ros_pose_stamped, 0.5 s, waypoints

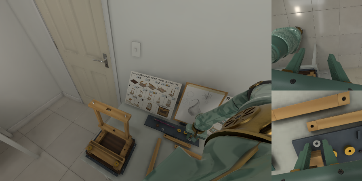R 156 -536 38, -1 0 -100, 87 50 -1, 28. L 354 401 368, -1 0 -100, 98 18 -1, 54. Base. Head -35 42. Camera 98 -48 765, 61 -43 -67, -57 -82 0
right_pose: {position: {x: 0.1560, y: -0.5363, z: 0.0383}, orientation: {x: -0.500, y: -0.866, z: 0.003, w: 0.002}}
right_gripper: {position: 0.0281}
left_pose: {position: {x: 0.3541, y: 0.4014, z: 0.3685}, orientation: {x: -0.641, y: -0.768, z: 0.003, w: 0.003}}
left_gripper: {position: 0.0542}
base: {forward: 0.0000, left: 0.0000, turn_left: 0.000}
head: {pan: -0.610, tilt: 0.733}

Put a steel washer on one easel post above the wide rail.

right_pose: {position: {x: 0.1563, y: -0.5362, z: 0.0278}, orientation: {x: -0.499, y: -0.866, z: 0.003, w: 0.002}}
left_pose: {position: {x: 0.3541, y: 0.4013, z: 0.3685}, orientation: {x: -0.641, y: -0.768, z: 0.002, w: 0.005}}
base: {forward: -0.0001, left: -0.0006, turn_left: 0.000}
head: {pan: -0.609, tilt: 0.733}
